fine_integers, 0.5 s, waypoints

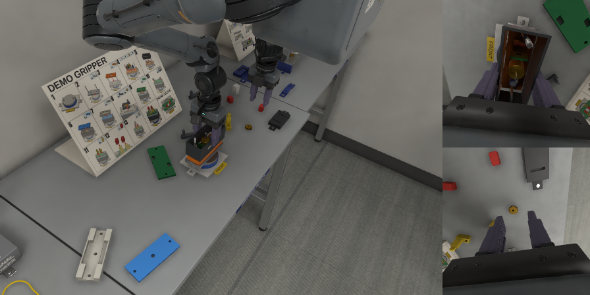R 194 -256 121, -1 0 -100, -100 0 1, 40. L 243 -2 103, 0 0 -100, 100 0 0, 55. Base. Camera -190 706 858, 34 -64 -69, -84 -54 8
19367,-25611,12118,22174,-22171,-78,3981,24257,-214,10349,22155,22199,10,5507,0,0,0

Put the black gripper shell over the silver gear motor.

19330,-25627,12114,22171,-22170,-81,3981,24302,-179,9770,22208,22258,-36,4599,9,1,0
